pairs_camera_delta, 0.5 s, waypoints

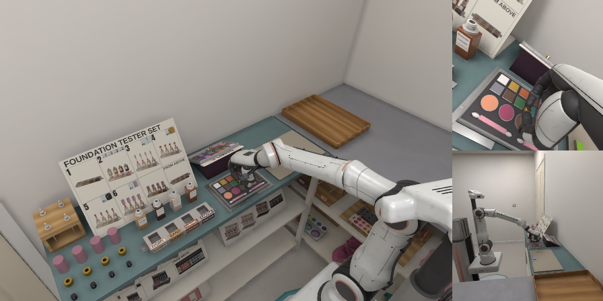R 58 131 1234, -3 73 68, -60 -56 57, 3, tips 24 49 154, 27 82 157, 9 64 89, -15 61 80, -31 60 72. Base. Camera 930, 0 -75 -66

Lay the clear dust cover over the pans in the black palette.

position x=+0 y=+0 z=+0 grip=+14 thumb thumb_x=+0 thumb_y=-9 thumb_z=+0 index index_x=-2 index_y=+11 index_z=-1 middle middle_x=+0 middle_y=-2 middle_z=+9 ring ring_x=+0 ring_y=-2 ring_z=+6 little little_x=+2 little_y=-5 little_z=+8 | base forward=+0 left=+0 turn_left=+0.0
